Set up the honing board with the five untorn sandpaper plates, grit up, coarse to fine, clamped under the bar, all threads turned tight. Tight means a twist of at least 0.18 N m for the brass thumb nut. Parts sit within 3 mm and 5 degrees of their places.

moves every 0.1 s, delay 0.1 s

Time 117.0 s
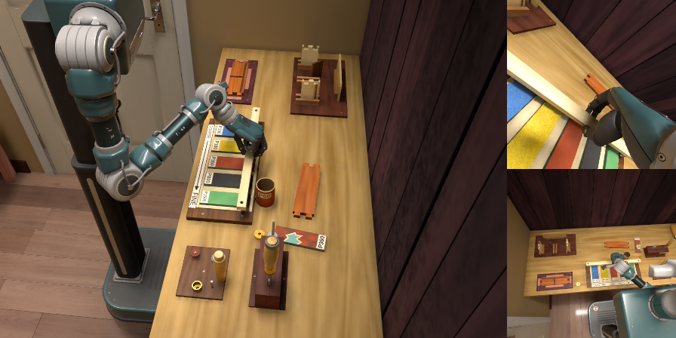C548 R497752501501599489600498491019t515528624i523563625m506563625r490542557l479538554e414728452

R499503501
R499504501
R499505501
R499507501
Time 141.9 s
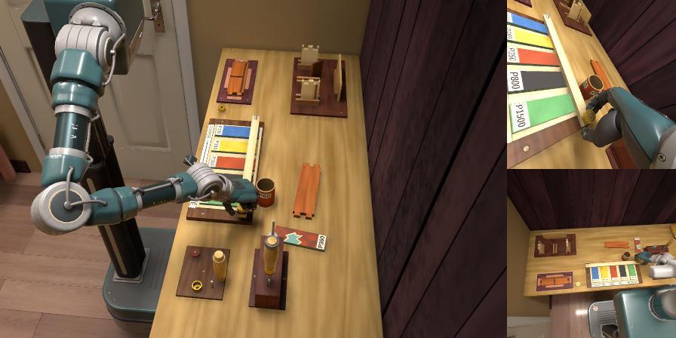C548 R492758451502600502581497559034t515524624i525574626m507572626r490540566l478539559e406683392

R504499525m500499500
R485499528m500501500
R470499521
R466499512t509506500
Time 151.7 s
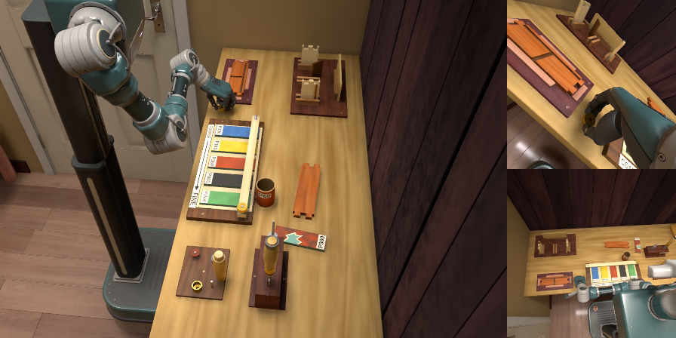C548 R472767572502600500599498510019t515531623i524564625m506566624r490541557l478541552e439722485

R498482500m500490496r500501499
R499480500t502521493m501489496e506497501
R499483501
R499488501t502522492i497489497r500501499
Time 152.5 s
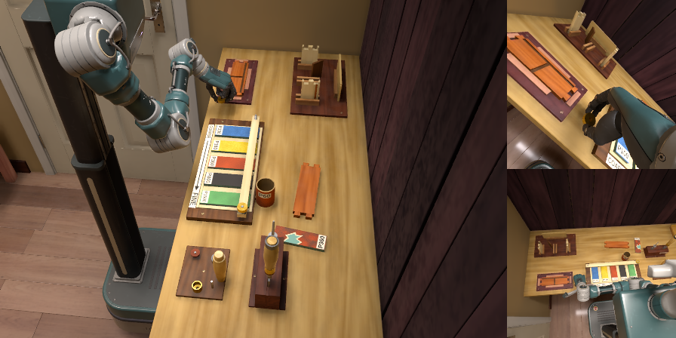C548 R472758572502600500599498510019t515531624i524565625m506566625r490543556l478541551e441721486

hold
R501494499500499500500t502521493i498489497
R504488496500497500500
R511478490500494500500
R518472484500491500500
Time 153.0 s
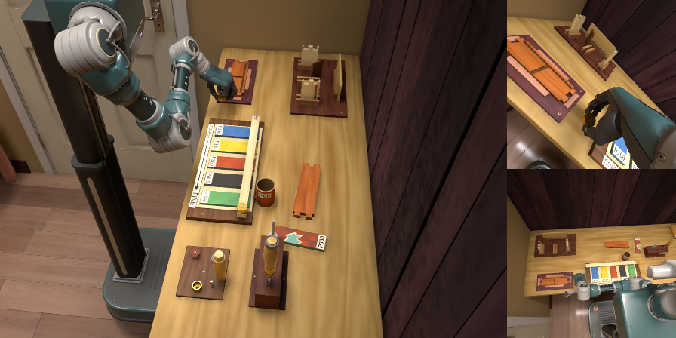C548 R473755571502600500599498513019t515531624i524564625m506566625r490543556l478541551e442721485

R528471477500486499500t502520493i499490497m500489496e537486468
R535477471500482499500e546479456
R538485468500480499500t502519493i498491497m500490496e541477450
R537492469500481500500e528480452
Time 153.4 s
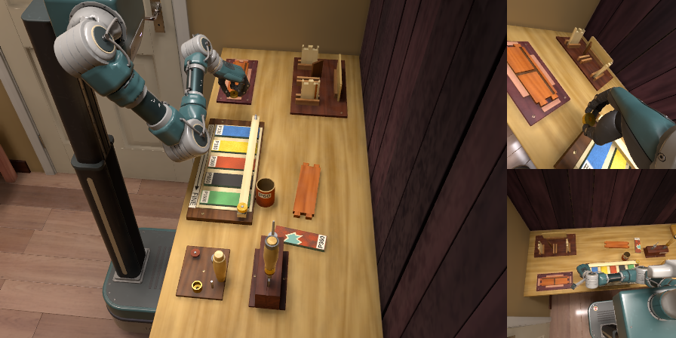C548 R484745561503600500594497533019t515531624i524564625m506566625r490543556l478541551e455716473

R532499472500483500500t502518494i498491497e519482457
R528505476500485500500
R521511483500488500500t501519493
R515515488500492500500
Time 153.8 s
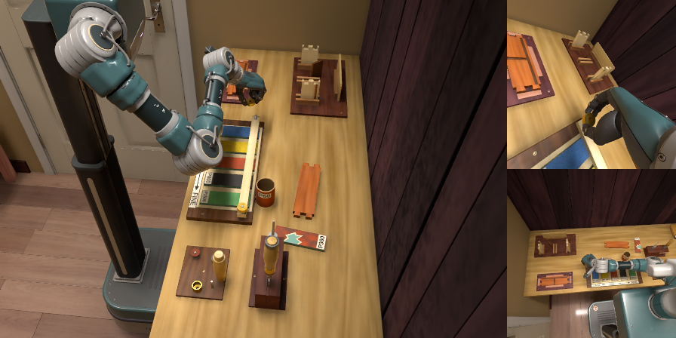C548 R498746550503600501583497555019t516531624i524564625m506566625r490543556l478541551e464708453

R507514494500496500500
R502510498
R499506501
Rt502520493i498490497m499489496
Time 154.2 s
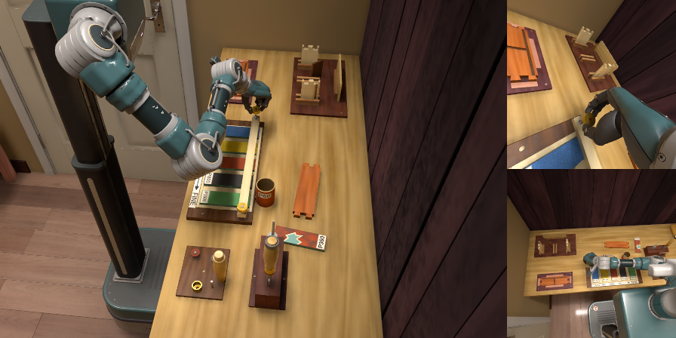C548 R500750548503600501581497559019t515531623i524564625m506566625r490543556l478541551e464708450

hold
hold
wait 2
R499499502
hold
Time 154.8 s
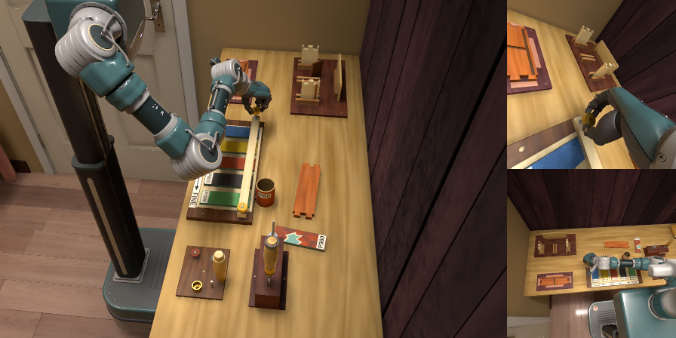C548 R500751548503600501581497558019t515531623i524564625m505566625r490543556l478541551e464708451

hold
hold
R499501501501499499500
R499503501
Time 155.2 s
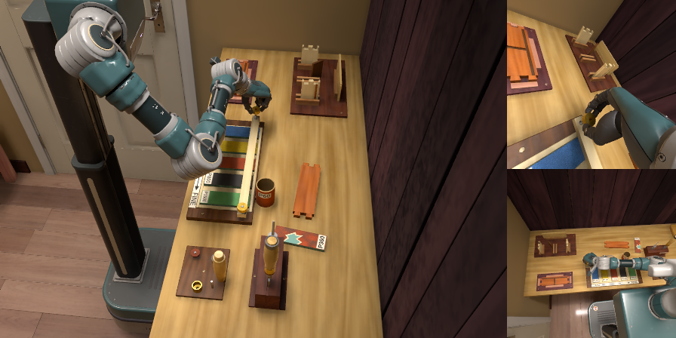C548 R500750548503600501581497558019t515531623i524564625m505566625r490543556l478541551e464708451

R498504501
R498504501501500499500
R498503501
R499503501
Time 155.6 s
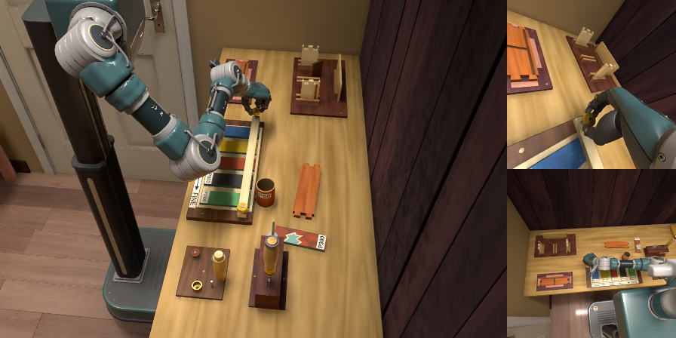C548 R500752549505600503581495559019t515531623i524564625m505566625r490543556l478541551e463708450

R499502501
R499503501
R499504501
R499505501
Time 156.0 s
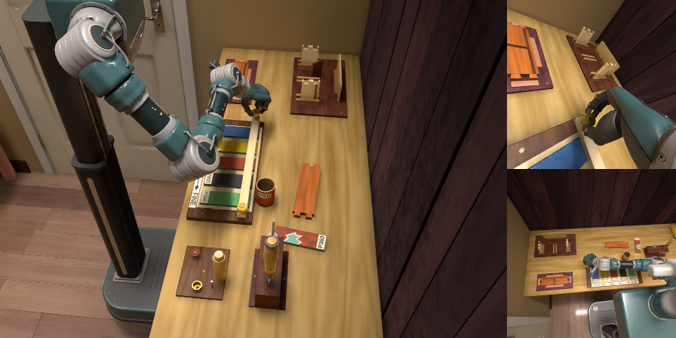C548 R500753548505600503581495559019t515531623i524564625m505566625r490543556l478541551e462709450

R499505501
R499505501
R500504501
R499503501
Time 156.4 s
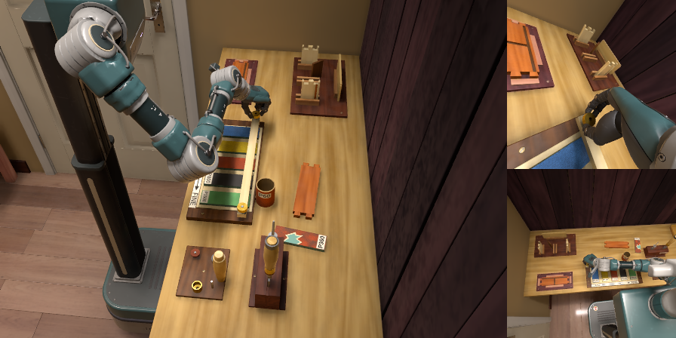C548 R500755549505600503581495559019t515531623i524564625m505566625r490543556l478541551e461710450

R499502501
hold
Rt501519493m501490496
hold
hold
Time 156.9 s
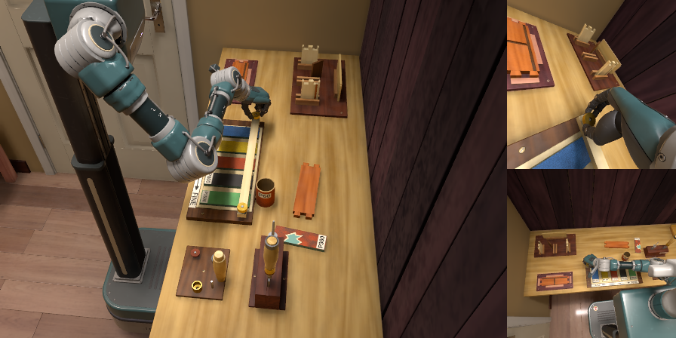C548 R500756548505600503581495559019t516531623i524564625m505566625r490543556l478541551e461710450

Rt500510497i499495498m500495498
Rt500501500i499500500m499500500
Rt500499500i500501500m499501500
Rt500499500i500502500m500501500
Rt500498500i500502500m500502500
Rt500498500i500503500m500503500
Rt500497500
